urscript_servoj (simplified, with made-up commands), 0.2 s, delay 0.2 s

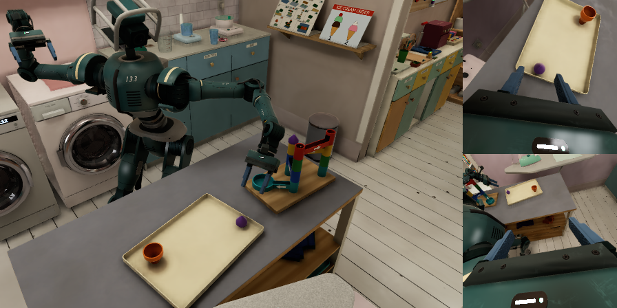R joints 58 78 11 124 -45 90 0, 266 -245 473, 41 73 -55, 89 -46 5, 110. L joints 96 127 -100 96 -62 54 -50, 267 637 146, 68 -9 -73, -14 -99 0, 61. Torso joints 370. Base. Camera 1092 899 889, -76 -32 -57, -39 92 1
right: servoj([1.0131, 1.3682, 0.1839, 2.1580, -0.7928, 1.5733, 0.0072])
right: rq_move(0)
left: servoj([1.6697, 2.2212, -1.7398, 1.6794, -1.0842, 0.9362, -0.8772])
left: rq_move(112)
set_torso([0.370])
set_base([0.000, 0.000, 0.0000])

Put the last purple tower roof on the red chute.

right: servoj([1.0109, 1.3672, 0.1863, 2.1581, -0.7935, 1.5742, 0.0077])
left: servoj([1.7042, 2.1821, -1.8789, 1.7151, -1.0962, 0.7473, -0.8508])
